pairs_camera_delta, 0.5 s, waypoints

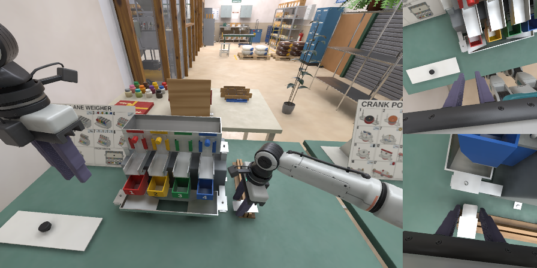R 136 262 570, -18 78 60, 2 -61 79, 50. L -281 90 348, 0 80 61, 98 11 -15, 28. Base. Head 11 37. Camera 1375, 0 -80 -60

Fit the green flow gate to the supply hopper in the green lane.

R: position x=-1 y=+2 z=+1 rotation rx=+0.1 ry=+0.0 rz=+0.0 grip=-6 | L: position x=+0 y=+0 z=+0 | base forward=+0 left=+0 turn_left=+0.0
